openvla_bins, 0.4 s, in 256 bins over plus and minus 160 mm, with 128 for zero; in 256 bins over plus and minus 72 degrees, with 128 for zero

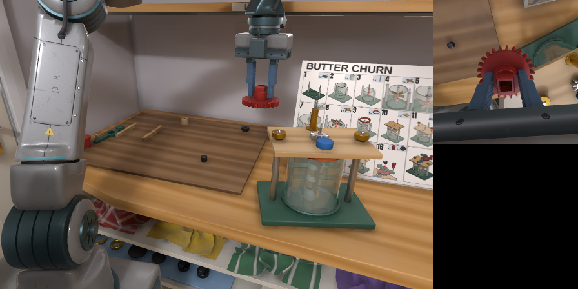R 99 -119 650, 1 91 41, 90 17 -41, 34. Base. Camera 390, 0 -91 -42

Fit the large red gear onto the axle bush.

185 117 90 128 103 117 0 128 128 128
